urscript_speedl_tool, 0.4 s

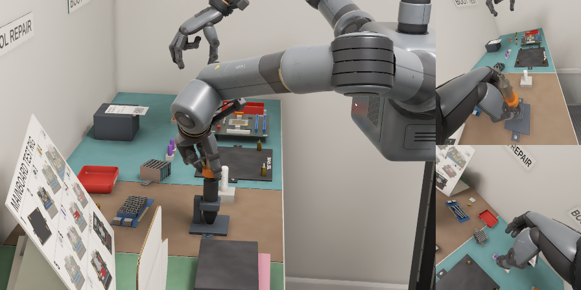R -41 411 1734, 1 100 0, -99 1 -13, 57, tips 17 10 124, 27 83 125, 6 84 124, -13 40 67. L -1 560 1409, 33 93 17, 45 0 -89, 42, tips 17 -17 124, 26 -75 125, 6 -74 125, -13 -41 58. Base. Camera 696, 1 34 94, 100 -3 0

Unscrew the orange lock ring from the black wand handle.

speedl(in_tool([0.000, 0.000, 0.000, 0.00, 0.00, 0.00]), a=5) # right
rq_move(104) # right
set_thumb([0.000, 0.000, 0.000]) # right
set_index([0.000, 0.000, 0.000]) # right
set_middle([0.000, 0.000, 0.000]) # right
set_ring([0.000, 0.000, 0.000]) # right
speedl(in_tool([0.004, -0.003, 0.004, -0.72, -0.01, 1.72]), a=5) # left
rq_move(134) # left
set_thumb([-0.003, -0.004, 0.000]) # left
set_index([0.000, 0.000, 0.000]) # left
set_middle([0.000, 0.000, 0.000]) # left
set_ring([0.000, 0.003, 0.010]) # left
set_base([0.000, 0.000, 0.000])
